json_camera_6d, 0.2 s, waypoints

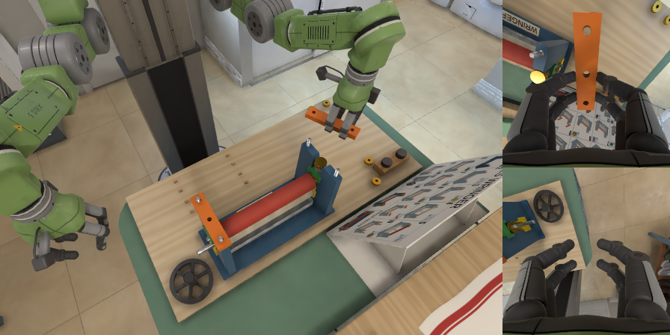R -308 136 563, 3 55 84, -94 30 -16, 33, tips 18 -25 147, 18 24 146, -18 24 147, -18 -24 146. L 221 -104 739, 1 54 84, 57 -70 43, 23, tips 19 19 146, 18 -20 146, -18 -20 145, -18 20 146. Base. Camera 800, -3 -55 -83
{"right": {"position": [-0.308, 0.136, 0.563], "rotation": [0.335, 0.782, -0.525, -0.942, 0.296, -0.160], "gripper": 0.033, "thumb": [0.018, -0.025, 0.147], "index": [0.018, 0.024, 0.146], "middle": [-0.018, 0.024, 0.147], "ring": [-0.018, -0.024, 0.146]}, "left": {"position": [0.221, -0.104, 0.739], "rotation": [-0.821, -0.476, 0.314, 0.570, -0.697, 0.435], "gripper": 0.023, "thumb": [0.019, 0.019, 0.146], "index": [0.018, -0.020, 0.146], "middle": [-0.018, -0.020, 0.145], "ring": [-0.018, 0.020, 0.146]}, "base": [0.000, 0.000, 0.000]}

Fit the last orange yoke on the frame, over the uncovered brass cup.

{"right": {"position": [-0.308, 0.135, 0.563], "rotation": [0.329, 0.784, -0.527, -0.944, 0.288, -0.161], "gripper": 0.032, "thumb": [0.018, -0.024, 0.147], "index": [0.018, 0.024, 0.147], "middle": [-0.018, 0.025, 0.147], "ring": [-0.018, -0.024, 0.147]}, "left": {"position": [0.192, -0.053, 0.682], "rotation": [-0.604, -0.659, 0.448, 0.797, -0.517, 0.313], "gripper": 0.008, "thumb": [0.019, -0.006, 0.134], "index": [0.018, 0.016, 0.127], "middle": [-0.018, 0.015, 0.127], "ring": [-0.018, -0.016, 0.127]}, "base": [0.000, -0.001, 0.000]}
